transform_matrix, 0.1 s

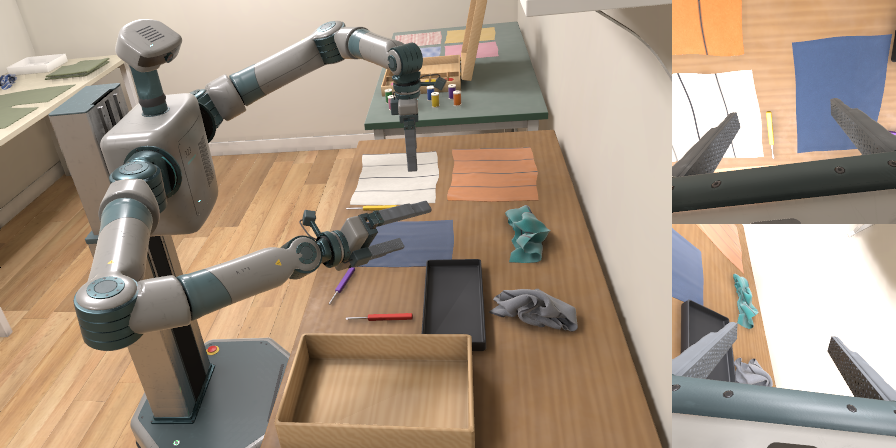R 663 -309 227, 78 60 -16, 45 -36 82, 128. L 667 123 189, 0 0 -100, 0 -100 0, 128. Base. Camera 711 -1421 895, -15 85 -50, 99 10 -13
right matrix: -0.437 0.446 0.781 0.663 0.712 -0.359 0.603 -0.309 0.549 0.820 -0.161 0.227; gripper: 0.128
left matrix: 1.000 0.001 -0.001 0.667 0.001 -1.000 0.002 0.123 -0.001 -0.002 -1.000 0.189; gripper: 0.128
base: 0.000 0.000 0.000

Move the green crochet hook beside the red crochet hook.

right matrix: -0.097 0.620 0.778 0.659 0.693 -0.519 0.500 -0.325 0.714 0.588 -0.380 0.181
left matrix: 1.000 0.001 0.000 0.667 0.001 -1.000 0.002 0.123 0.000 -0.002 -1.000 0.189
